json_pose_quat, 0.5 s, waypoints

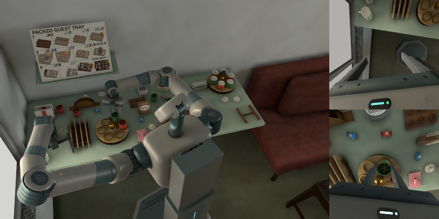R 599 79 90, 0 0 -100, -60 -80 0, 49. L 345 495 290, 0 0 -100, 0 -100 0, 128. Base. Camera -576 509 1558, 54 -38 -75, -54 -84 4
{"right": {"position": [0.599, 0.079, 0.090], "rotation": [0.002, -0.948, 0.318, -0.001], "gripper": 0.049}, "left": {"position": [0.345, 0.495, 0.290], "rotation": [0.001, 1.000, 0.000, -0.001], "gripper": 0.128}, "base": [0.000, 0.000, 0.000]}

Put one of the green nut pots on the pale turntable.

{"right": {"position": [0.599, 0.080, 0.075], "gripper": 0.039}, "left": {"rotation": [0.001, 1.000, 0.000, 0.000]}}
